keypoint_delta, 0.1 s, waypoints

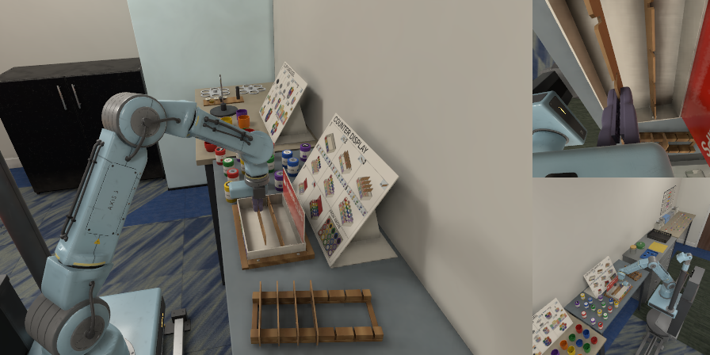R -46 600 821, -1 100 2, 98 0 17, 2. Base. Camera 694, -2 52 85, 100 4 0

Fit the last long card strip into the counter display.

R500506501504501500495500499 B500500500
